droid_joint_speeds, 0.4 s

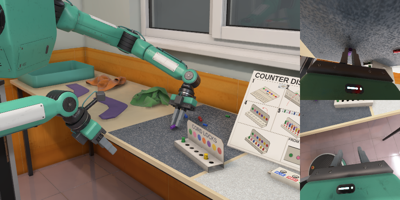R joints 15 59 -46 131 -138 52 12, 444 -190 113, 42 46 -78, 74 -68 0, 49. L joints 58 43 -82 68 109 -73 -104, 595 268 22, -27 -49 -83, 87 -48 0, 13. Torso joints 676. Camera 766 -1111 552, -19 94 -29, 98 19 -2

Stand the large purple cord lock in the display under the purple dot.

[0.00, 0.00, 0.00, 0.00, 0.00, 0.00, 0.00, 0.55, 0.30, 0.13, -0.08, 0.63, -0.47, 0.14, 0.54, 0.91, -0.001]
